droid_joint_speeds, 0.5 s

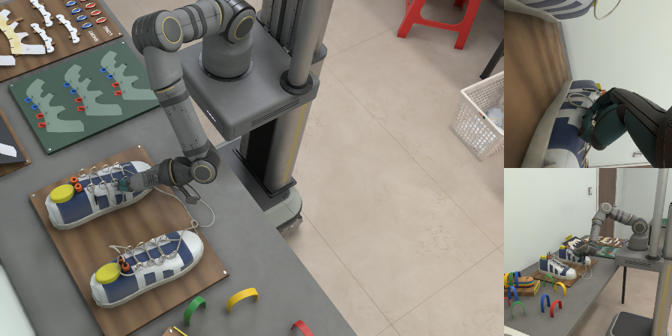R joints -9 62 44 109 65 -98 -70, 457 169 875, 28 -64 -72, 93 -2 37, 0, tips 14 33 90, 16 43 91, 5 36 59. Torso joints 577. Base. Camera 723 892 2103, -38 -41 -83, -82 57 9

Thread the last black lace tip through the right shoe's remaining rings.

[-0.13, 0.14, -0.06, -0.19, 0.00, -0.04, -0.05, 1.00, 0.000, 0.000, 0.000, 0.000, 0.000, 0.000, 0.000, 0.000, -0.006, 0.000, 0.000, 0.000, 0.000]
